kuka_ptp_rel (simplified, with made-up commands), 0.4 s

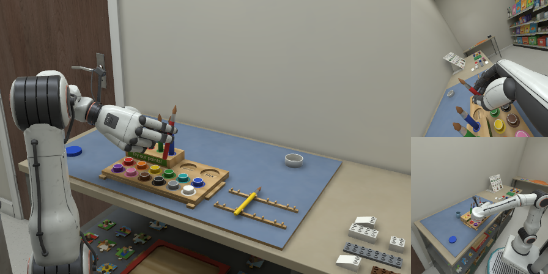R joints -35 3 111 -108 126 145, 538 5 162, 70 -55 -46, -58 -81 8, 8, tips 21 51 177, 33 81 178, 9 81 178, -14 60 80, -31 59 72. Torso joints 307. Base. Camera -509 -580 677, 84 37 -41, 41 -91 1

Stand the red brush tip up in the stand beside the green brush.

PTP_REL {A1 -6.27, A2 15.60, A3 -13.59, A4 -15.42, A5 18.56, A6 1.12}
GRIP(0.0)
SET_middle({middle_x -0.4, middle_y -0.6, middle_z -0.9})
